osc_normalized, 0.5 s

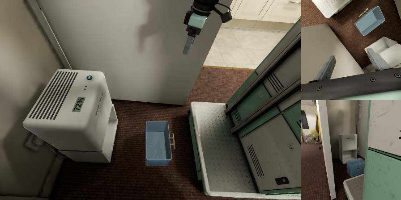R 488 -190 660, 6 4 -100, 38 93 6, 79. Camera 647 321 968, -3 -59 -80, -100 -3 6

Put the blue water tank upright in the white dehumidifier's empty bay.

[-0.020, 0.375, -0.234, 0.069, -0.064, -0.542, -0.07]
